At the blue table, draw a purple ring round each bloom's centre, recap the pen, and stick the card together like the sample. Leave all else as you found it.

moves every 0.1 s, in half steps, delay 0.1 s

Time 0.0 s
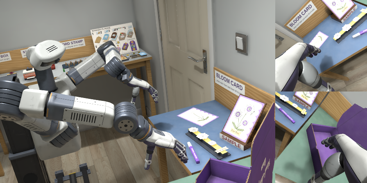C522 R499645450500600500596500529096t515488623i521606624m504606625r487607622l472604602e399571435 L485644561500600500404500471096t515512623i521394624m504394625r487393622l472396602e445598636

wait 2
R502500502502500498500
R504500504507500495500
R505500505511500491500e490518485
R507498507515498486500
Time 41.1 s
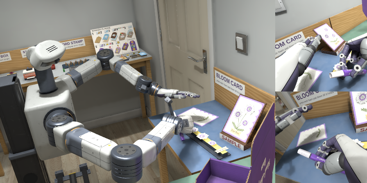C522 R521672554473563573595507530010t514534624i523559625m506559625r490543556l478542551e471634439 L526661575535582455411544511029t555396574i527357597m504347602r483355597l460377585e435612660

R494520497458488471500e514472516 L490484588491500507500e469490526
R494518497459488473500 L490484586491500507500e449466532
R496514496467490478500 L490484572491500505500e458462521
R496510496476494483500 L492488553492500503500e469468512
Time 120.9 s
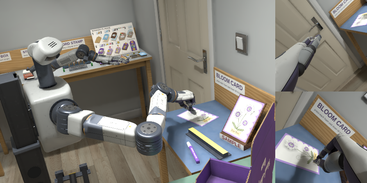C522 R541668588532593518581463546000t515541624i517550625m506545563r490543556l478542551e490643488 L442641679534594501406534498029t555396574i527357597m504347602r483355597l460377585e326629694

R516528567502482498500e511514545
R508534537502490500500e505514526
R503532512t502510497i495490496
R502520500
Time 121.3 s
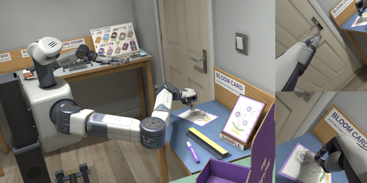C522 R544673600530593522575463555000t512546621i523545624m506545563r490543556l478542551e492645495 L442641679534594501406534498029t555396574i527357597m504347602r483355597l460377585e326629694

hold
Rt507504500i500498499r500500501
Rt507501501i499503501m500499502r500499502l500499502
R500502500t507507498i501496498
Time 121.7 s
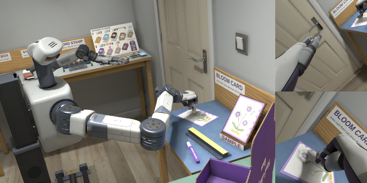C522 R544675600530593522575463555000t509548621i519539621m506545563r490543556l478542551e492646495 L442641679534594501406534498029t555396574i527357597m504347602r483355597l460377585e326629694

R498512498t507508498m500500501l501500500
R496520496500498500500t506498502i499508503m500500502r500500502l501500501
R491522493498498500500t506497502m500499504r500499503l501499503
R491518489496500502500t507495503i498511504m500499506r500499505l500499505
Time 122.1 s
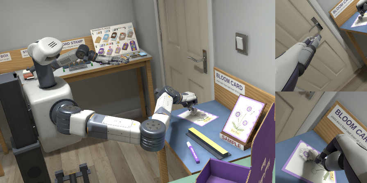C522 R543678600530593522575463555000t508547622i519540622m506544566r490542559l479541553e491647494 L442641679534594501406534498029t555396574i527357597m504347602r483355597l460377585e326629694

R493512491m500500506r500499505l500499504
R498504496498500502500t509510497i501496498m500501500r500500499l500500499
Rt507495502i498509503m500500497
Rt508507498i500497499m500500498r500501498
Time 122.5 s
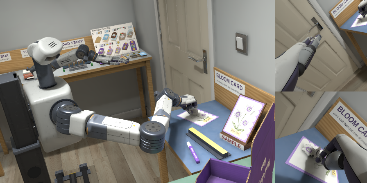C522 R542680598528594521575465556000t509549622i519541622m506544570r490541562l478540556e491648493 L442641679534594501406534498029t555396574i527357597m504347602r483355597l460377585e326629694

R500500500t506499501i499504502m500500497r500501497l501501498
Rt507499501i500505502r500501498
Rt506494502i499509503m500500501r500500501l500500501
Ri500508503m500499504r500499504l500499504
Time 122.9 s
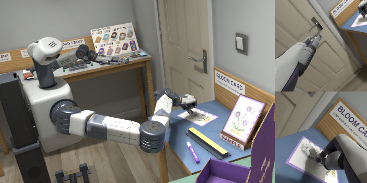C522 R542680598528594521575465556000t508548622i519543623m506544567r490542559l479541553e491648493 L442641679534594501406534498029t555396574i527357597m504347602r483355597l460377585e326629694

Rm500499505r500499505l500499504
Rt505495502i500508503m500500504r500499504l500499503
Rm500500503l500499502
Rr500500502
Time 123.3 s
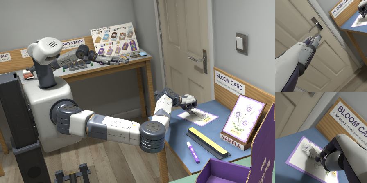C522 R542680598528594521575465556000t508547622i519544623m506544572r490540564l478539558e491648493 L442641679534594501406534498029t555396574i527357597m504347602r483355597l460377585e326629694

Rt504495502i500507503l501500501
hold
Rt504496501i501507502
Rt504499500i502503502m500500498r500500498l500500499
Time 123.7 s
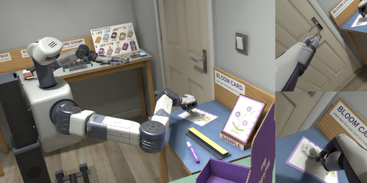C522 R542680598528594521575465556000t508547622i519544623m506543574r490540566l479539559e491648493 L442641679534594501406534498029t555396574i527357597m504347602r483355597l460377585e326629694

R502500504498496502500t503497500i501505502
R505498509495492507500t503488502i500513504m500500499r500500499
R510498515489486509500t502479503i499523504m500500502r500500501l500500501
R514498518485480514500t502479502i498523502r500500502
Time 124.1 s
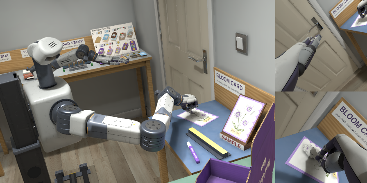C522 R543680600523596518573471562000t511536623i520557627m506543573r490540565l479539558e492646495 L442641679534594501406534498029t555396574i527357597m504347602r483355597l460377585e326629694

R517496522484478516500t501487501
R517496524484478516500t501494500i498506499
R515496524484476516500t502498500i499501499
R515496522484476514500t502500500i498500499
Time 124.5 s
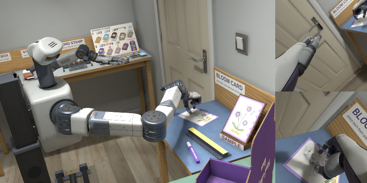C522 R546680604509599509564487575018t512524624i518570626m506543574r490540566l479539559e494641505 L442641679534594501406534498029t555396574i527357597m504347602r483355597l460377585e326629694

R512496521485480512500
R508498517489486511500i499500500
R505498509495490507500t501500500
Ri499499500
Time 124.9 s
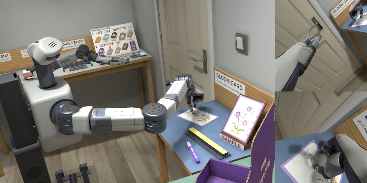C522 R547679608501600502555498583018t514524624i516570626m506543574r490540566l479539559e495639514 L442641679534594501406534498029t555396574i527357597m504347602r483355597l460377585e326629694

Rt501500501
hold
hold
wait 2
R498502500
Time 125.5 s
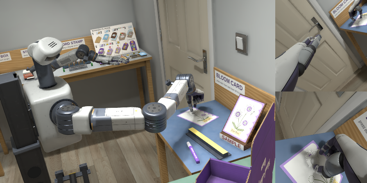C522 R548679607501600502555498583018t514524625i516569625m506543574r490540566l479539559e495639514 L442641679534594501406534498029t555396574i527357597m504347602r483355597l460377585e326629694

hold
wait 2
Rt500499500i499502501
Rt500491501i499512502
Rt500478501i499524501
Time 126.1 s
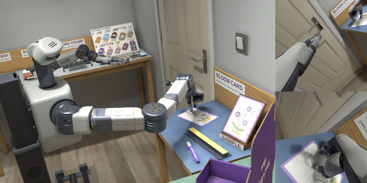C522 R547679607501600502555498583022t514522625i515574627m506543574r490540566l479539559e495639514 L442641679534594501406534498029t555396574i527357597m504347602r483355597l460377585e326629694

Rt500469499i500529498
Rt501474497i501523496
Rt501485497
hold
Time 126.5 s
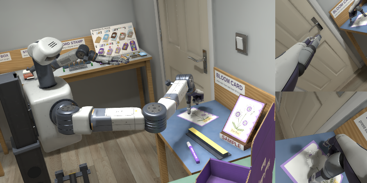C522 R547679607501600502555498583069t515490624i515605624m506543574r490540566l479539559e495639514 L442641679534594501406534498029t555396574i527357597m504347602r483355597l460377585e326629694

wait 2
Lt505503502i499502503m500502502
Lt520522513i495510511m499522516r500509509l500502502
Lt520551532i491520518m499575520r502553524l502521514
Lt496577544i491529521m501601485r506593501l512563513
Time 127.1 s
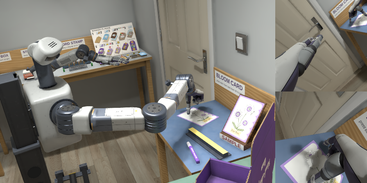C522 R547679607501600502555498583072t515488623i515606624m506543574r490540566l479539559e495639514 L442641679534594501406534498031t568408582i523363604m504362615r483362604l460379587e326629694

Lt452589537i494528516m503578454r507587460l518578481
Lt446566519m502533455r504547450l513556461
Lt458539502l510519466
Lm500501494
